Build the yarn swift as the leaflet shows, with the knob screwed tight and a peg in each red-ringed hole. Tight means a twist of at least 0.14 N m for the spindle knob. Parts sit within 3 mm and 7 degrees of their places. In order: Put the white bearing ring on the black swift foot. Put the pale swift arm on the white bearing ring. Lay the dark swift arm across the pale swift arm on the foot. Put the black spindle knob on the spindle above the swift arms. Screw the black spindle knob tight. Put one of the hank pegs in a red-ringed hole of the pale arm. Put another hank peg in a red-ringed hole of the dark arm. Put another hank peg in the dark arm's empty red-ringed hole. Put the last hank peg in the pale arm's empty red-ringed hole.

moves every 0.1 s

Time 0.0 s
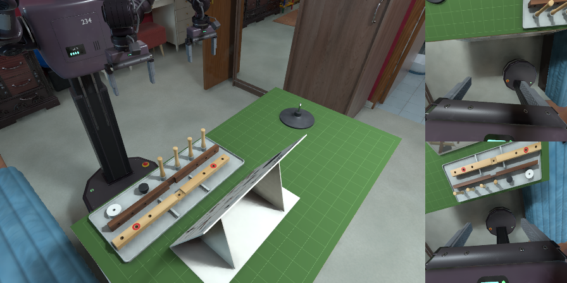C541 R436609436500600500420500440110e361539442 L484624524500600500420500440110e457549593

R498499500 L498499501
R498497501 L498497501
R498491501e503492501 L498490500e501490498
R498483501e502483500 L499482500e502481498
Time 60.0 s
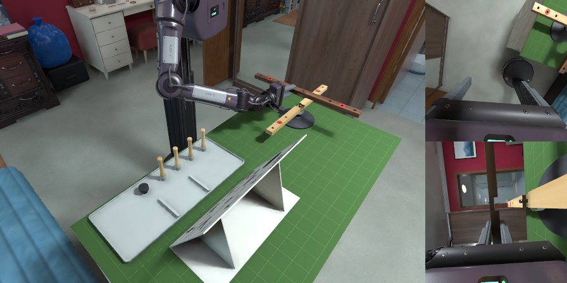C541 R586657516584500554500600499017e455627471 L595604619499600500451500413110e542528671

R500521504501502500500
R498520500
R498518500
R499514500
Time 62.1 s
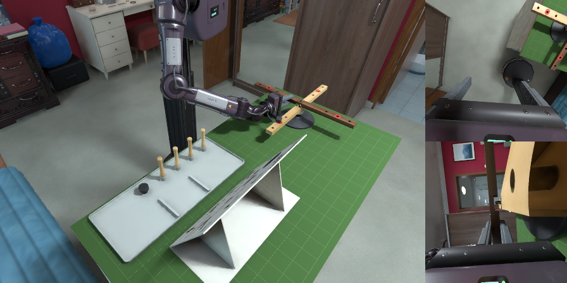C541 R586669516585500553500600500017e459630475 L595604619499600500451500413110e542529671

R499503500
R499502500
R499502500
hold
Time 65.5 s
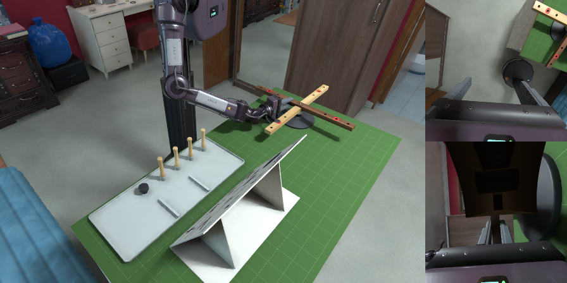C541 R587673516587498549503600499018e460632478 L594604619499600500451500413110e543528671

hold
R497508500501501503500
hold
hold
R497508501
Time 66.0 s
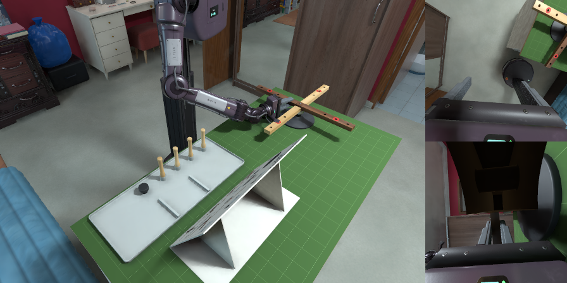C541 R587673516588498547503600499018e459633479 L594604619499600500451500413110e543528671

R497508501501502503500
R497508501502503503500
R497508501502503503500
hold
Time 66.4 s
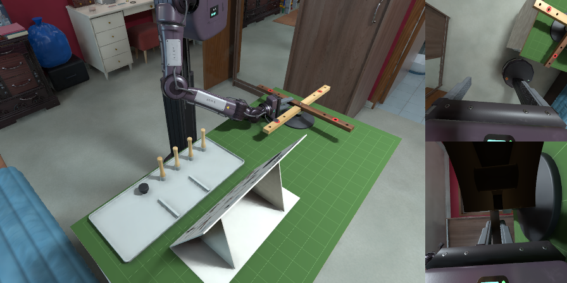C541 R587673516590497544504600499018e458633480 L594604619499600500451500413110e543528671

hold
hold
R497508501501501504500
R497508501501502504500
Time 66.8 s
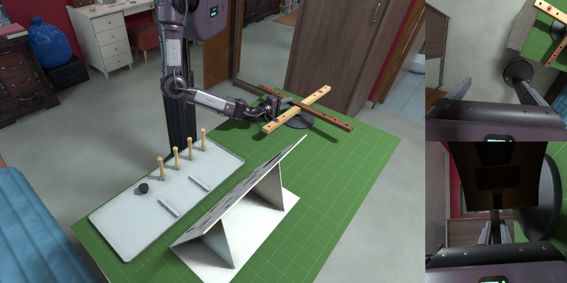C541 R588673516590498543503600499018e458634481 L594604619499600500451500413110e543528671

R497508501502503503500
R498508501
R497508501502501503500
hold
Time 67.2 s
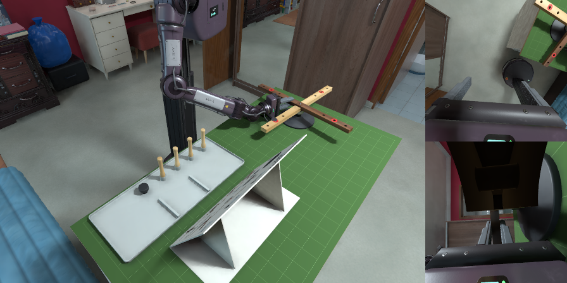C541 R588673517591497540503600499018e458634482 L594604619499600500451500413110e543528671

hold
R497507501
R497505501502501504500
R497503501
R497500501501501502500
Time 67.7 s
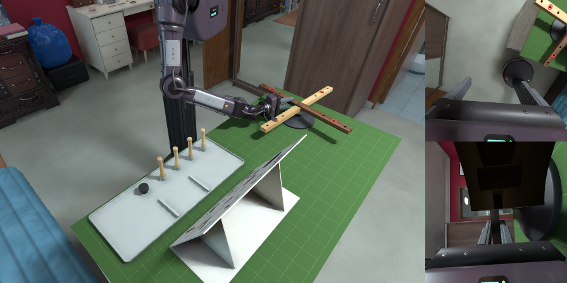C541 R588673517592499539502600499018e457634483 L595604619499600500451500413110e543528671

R497498501501502501500
R498495500501502501500
R497494500
R497494500500501499500
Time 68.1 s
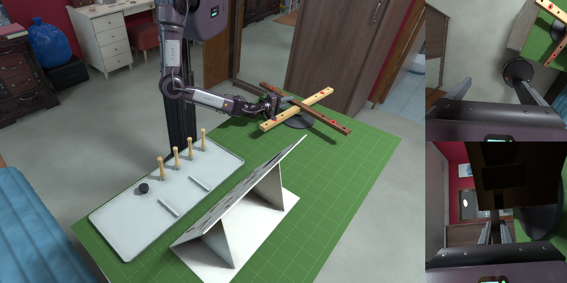C541 R588672517593500537499600500018e455634483 L595604619499600500451500413110e542529671

R498497501497501500500
R498498502494500500500
R498499502494500500500
R497500502495500500500e503497495
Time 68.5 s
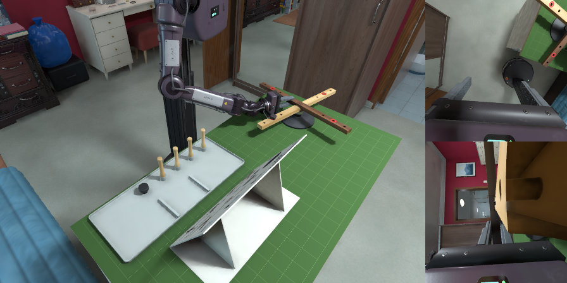C541 R588672517593504536498600494017e455634482 L595604619499600500451500413110e542529671

R497501502e503498496
R497502502
R497504502499499500500
R497505502
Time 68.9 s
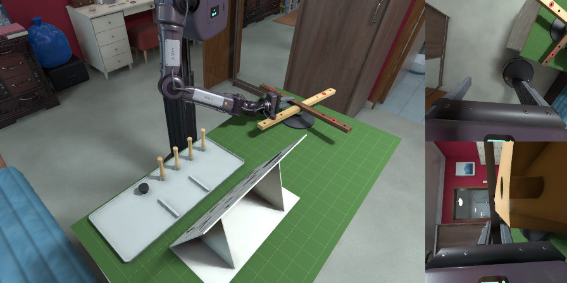C541 R588673517593505536498600491017e455634481 L595604619499600500451500413110e542529671

R497504502
hold
hold
R497502502502500501500
R497501502504500501500
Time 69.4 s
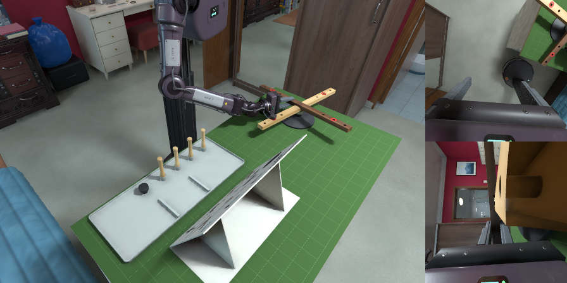C541 R588673517593504536499600491017e456634482 L595604619499600500451500413110e542528671

R498498501505500500500
R498496500506500500500
R498495500505500499500
R499494499503500499500
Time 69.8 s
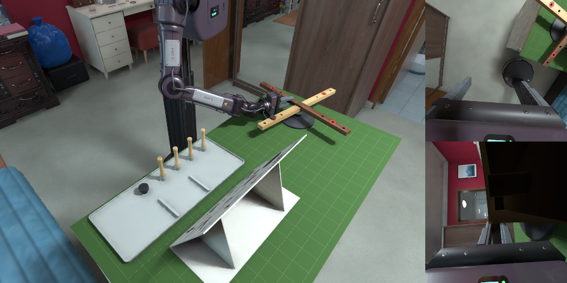C541 R588672517593501536499600499017e455634483 L595604619499600500451500413110e542529671

R499494499502500501500
R500496499501500504500
R500498499500500505500
R500499499500500504500
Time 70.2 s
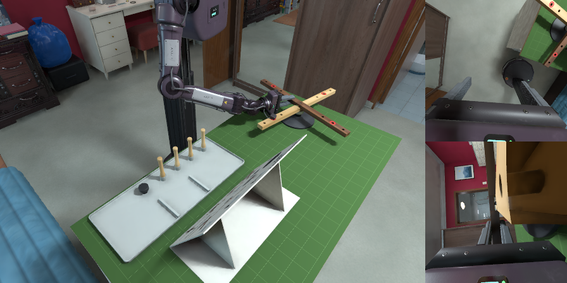C541 R588671517593505536494600501017e455634482 L594604619499600500451500413110e542528671

R500500499
R499502500
R499504499
R499504499500500500500
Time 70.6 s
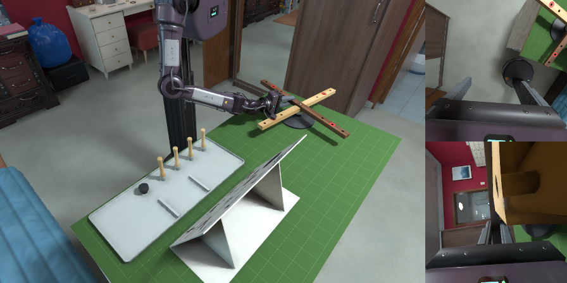C541 R589672517593507536492600501017e455634482 L595604619499600500451500413110e542528671

hold
hold
hold
R499501500500500498500
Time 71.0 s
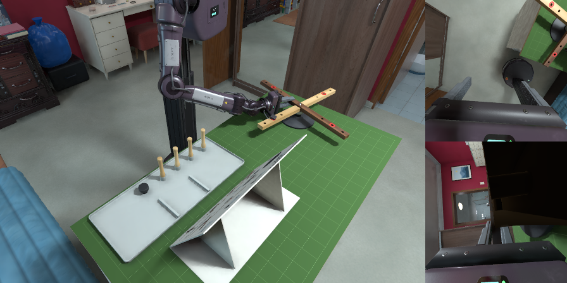C541 R589673517593508536491600501017e455634482 L595604619499600500451500413110e542528671

R499502500500500497500
R499503500499500496500
R498503500499500495500
R498503500500500495500
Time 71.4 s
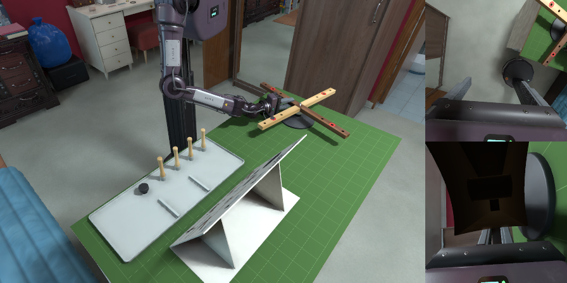C541 R589675517593502536497600500017e456635483 L595604619499600500451500413110e542528671

R498502500500501497500
hold
R498501500500500500500
hold
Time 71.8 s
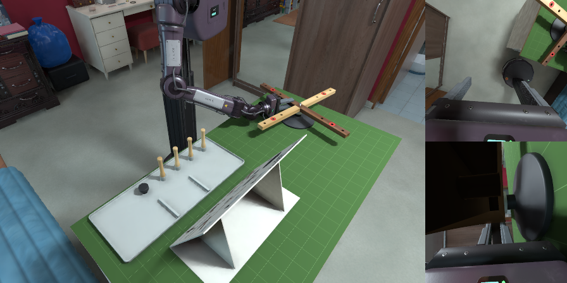C541 R589675517594499535501600500017e457635485 L595604619499600500451500413110e542528671

hold
R498501499500500501529
hold
hold
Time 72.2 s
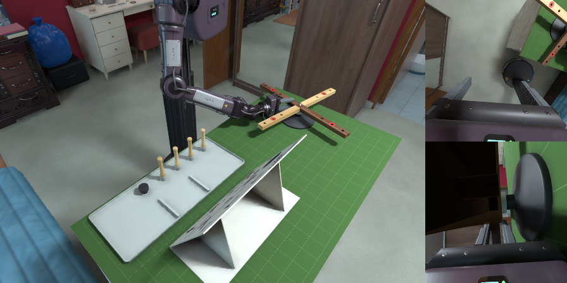C541 R588675517594500535500600500024e457635484 L595604619499600500451500413110e542528671

hold
R499499500
hold
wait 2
R496499498
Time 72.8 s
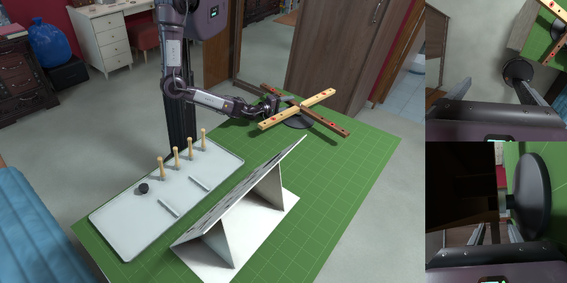C541 R588675517594500535500600500046e457635485 L595604619499600500451500413110e542528671

R490499496
R484497494
R479493493
R478490492500499500500
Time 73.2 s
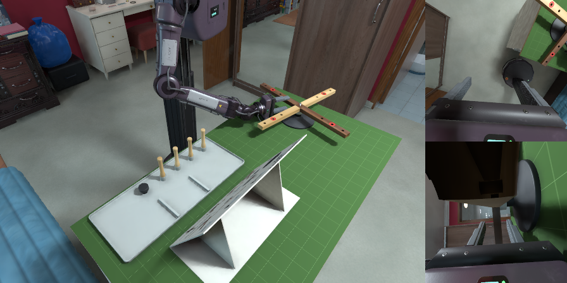C541 R581674514594501535499600500046e451634482 L595604619499600500451500413110e542528671

R480485493499497500500
R484482495496495500500
R487484498493492502500
R488487499491489503500
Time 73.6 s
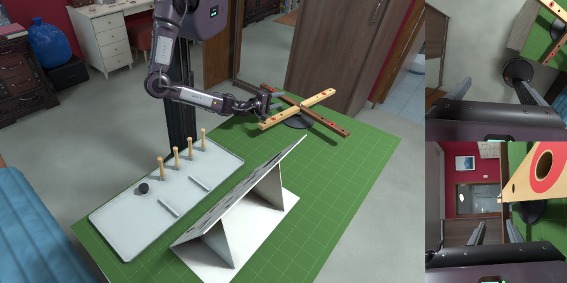C541 R575668512591504542498600494046e444628474 L594604619499600500451500413110e542528671

R488491499490487503500
R488493499489486503500e507478471
R487493499488485503500e508478473
R487493498488485503500e508480477
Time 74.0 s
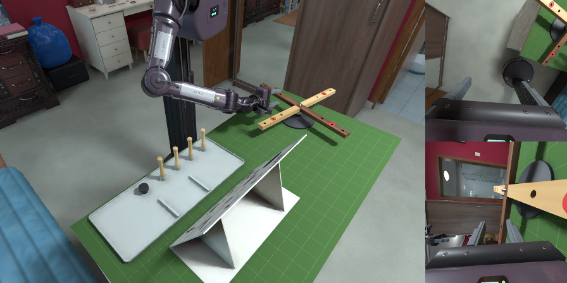C541 R570664512578519560496596474046e446619463 L595604619499600500451500413110e542528671

R487494499489485504500
R487494499488485504500
R487493498488486503500
R486493498488486503500
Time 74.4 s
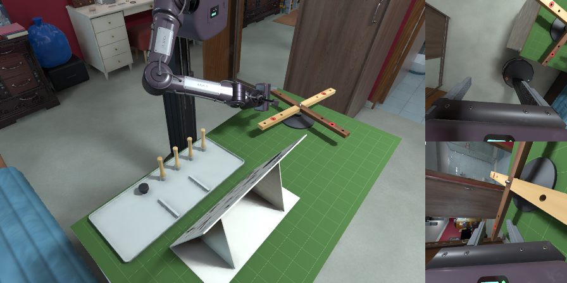C541 R565662511564533569498591458046e449611454 L595604619499600500451500413110e542529671

R486493498489485504500
R487494497489485504500
R487494498488485504500
R487493498488486504500
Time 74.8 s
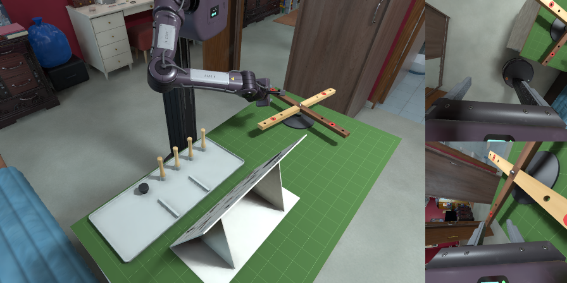C541 R559659510543551574506581441046e455604449 L595604619499600500451500413110e542529671

R487493497488486504500
R485495493488485503500
R484496487488486502500
R481498478488487502500
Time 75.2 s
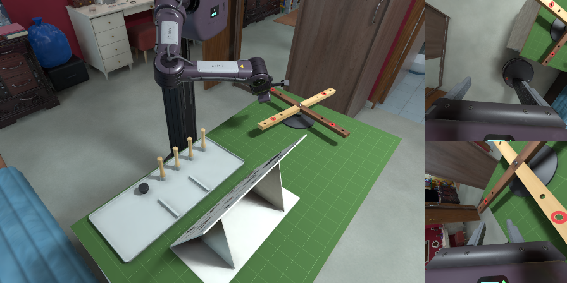C541 R552657505525566571516569429046e461599446 L595604619499600500451500413110e542529671

R478501467487487500500
R476503458487488499500
R474504452487489499500
R473505449486489498500e492479493
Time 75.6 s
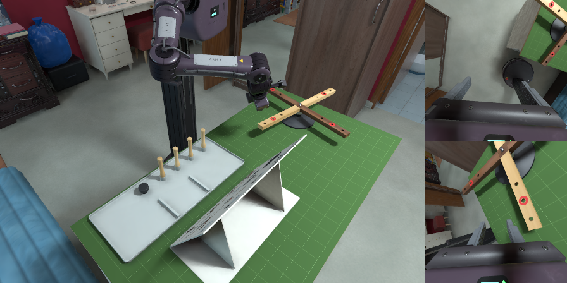C541 R542658486514579559531553421046e459591443 L595604619499600500451500413110e542529671

R474506449486489498500e492476493
R475506449486489498500e491479495
R475505449486488498500e492480496
R474505449486488498500e491483497
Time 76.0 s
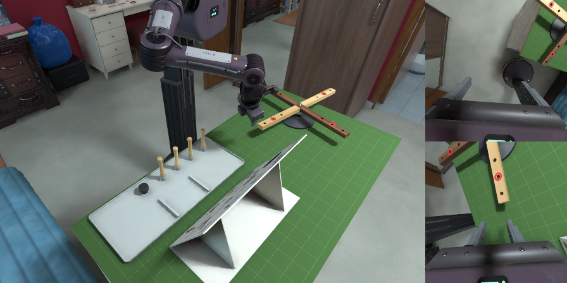C541 R531661463508590543547535419046e455581441 L594604619499600500451500413110e542528671

R475505448486489498500
R475505449486489498500
R475504450487489498500
R475503454488488498500
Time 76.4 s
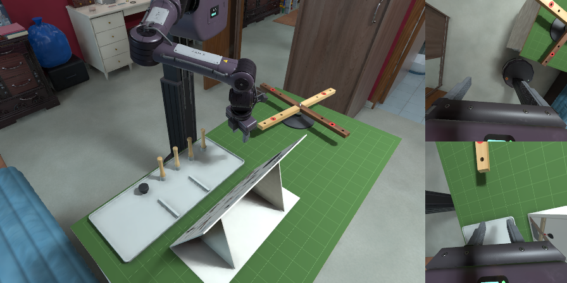C541 R520663440506596526562517423046e449577441 L594604619499600500451500413110e542529671

R475502460489486498500
R476501467491485498500
R477500474493484498500
R477499479495482498500
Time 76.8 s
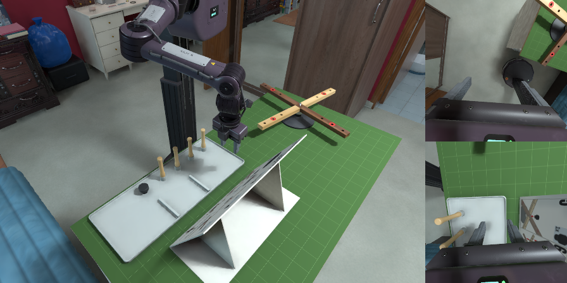C541 R510664426504599515579506439046e442574441 L594604619499600500451500413110e542529671

R477498480495482498500
R477498480495482499500
R476499481496482499500
R477499481496482499500
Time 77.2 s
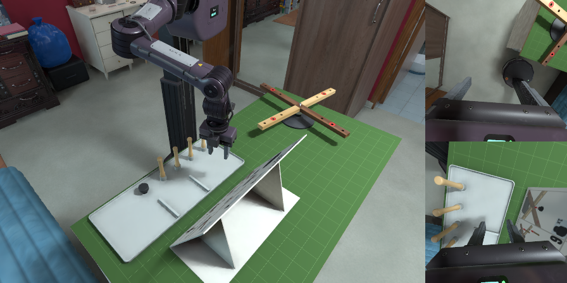C541 R500663417503600510593501463046e437572443 L594604619499600500451500413110e542529671

R477498481495482499500
R477498481495482499500
R477498481496482498500
R477498481496482498500
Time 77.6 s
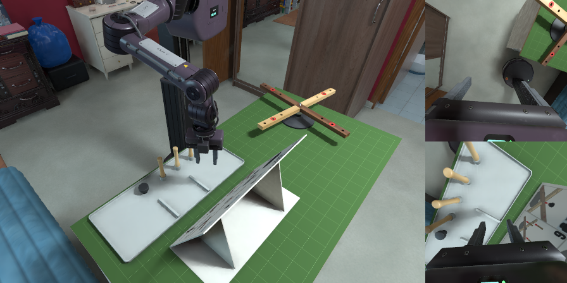C541 R491663409503600504599498487046e431570445 L594604619499600500451500413110e542529671

R477498481495482499500
R477498481495482499500
R478498481495481498500
R477499483496481499500
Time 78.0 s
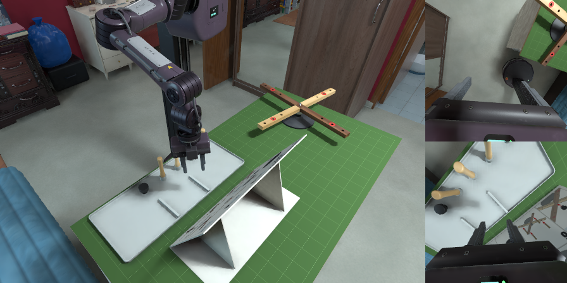C541 R480663399505600498598495520046e426567447 L594604619499600500451500413110e542528671

R476499486497482499500
R474500491498482500500
R470502496498482501500
R476503500499486500500
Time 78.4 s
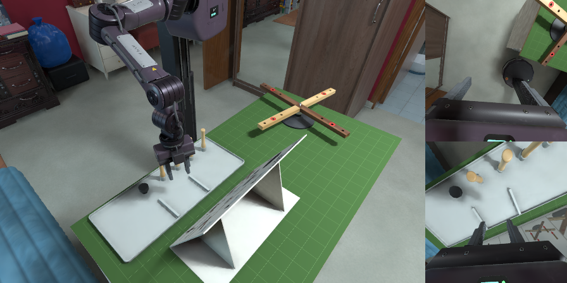C541 R468663395506600497589497545046e421565449 L594604619499600500451500413110e542528671

R488501502500493500500
hold
hold
hold
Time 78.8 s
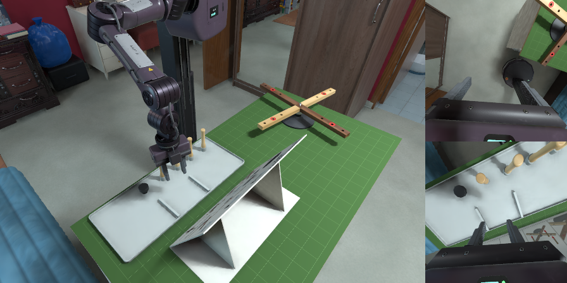C541 R467664395506600497587496549046e420564450 L594604619499600500451500413110e543528671

hold
hold
R500498502
R500498503
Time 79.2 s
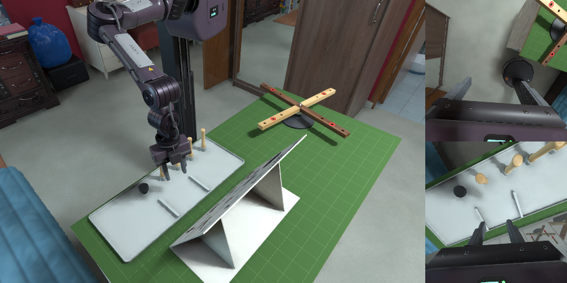C541 R467664395506600497587496548046e420564450 L594604619500600500451500413110e542528671

hold
hold
R485502503500492501500
R471504505500484502500
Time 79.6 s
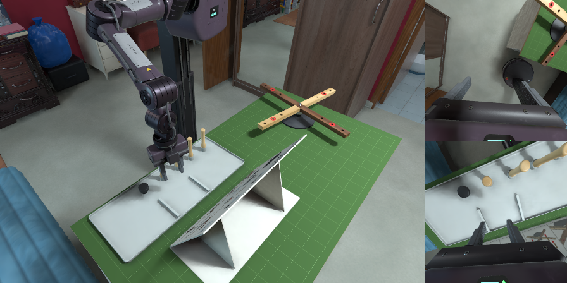C541 R463664396505600498583497556046e419563451 L595604619499600500451500413110e542528671

R465505506500482502500
R465505506500481502500
R466505505501481502500e490496507
R467505505501482502500
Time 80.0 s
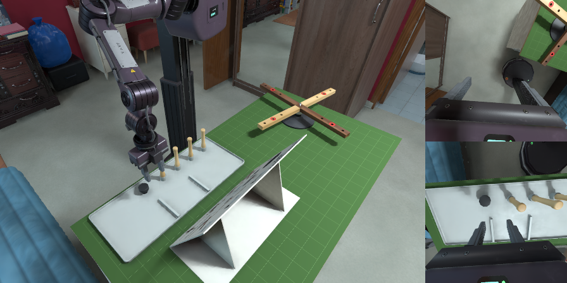C541 R447667398502600499564499577046e415560454 L594604619500600500451500413110e542528671

R470508505500483502500
R472513505500485502500
R480518504500489501500
R488523503500494500500
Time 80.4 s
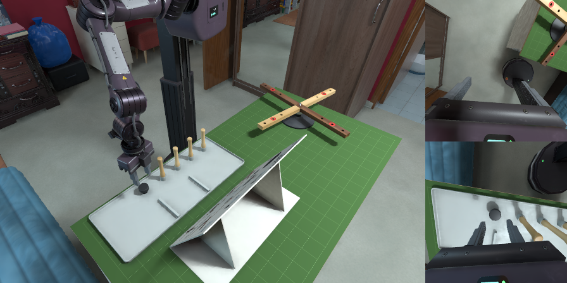C541 R438673399500600500548500588046e414559455 L594604619499600500451500413110e543528671

R495522502500497500500
R498516501
R499508501
R499502501
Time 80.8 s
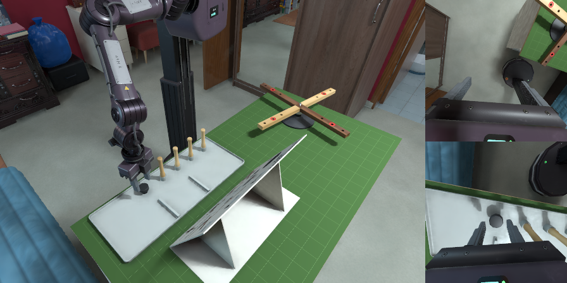C541 R436681399500600500546500589046e416561453 L594604619499600500451500413110e543528671

hold
hold
R500502501
R500506501
